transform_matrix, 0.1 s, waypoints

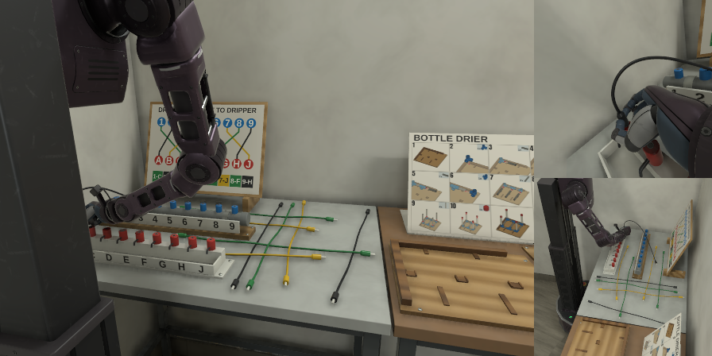R 274 257 70, -45 77 -45, 85 53 7, 1, tips 17 30 89, 16 49 91, 5 37 53, -8 36 47, -18 35 43. Base. Camera -416 -448 420, 93 24 -27, 24 -97 -1
matrix: -0.291 0.846 -0.447 0.274 0.351 0.529 0.773 0.257 0.890 0.068 -0.451 0.070; gripper: 0.001; thumb: 0.017 0.030 0.089; index: 0.016 0.049 0.091; middle: 0.005 0.037 0.053; ring: -0.008 0.036 0.047; little: -0.018 0.035 0.043
base: 0.000 0.000 0.000

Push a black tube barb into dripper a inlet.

matrix: -0.285 0.847 -0.448 0.274 0.367 0.528 0.766 0.254 0.886 0.054 -0.461 0.061; gripper: 0.000; thumb: 0.018 0.048 0.079; index: 0.020 0.030 0.078; little: -0.018 0.034 0.044
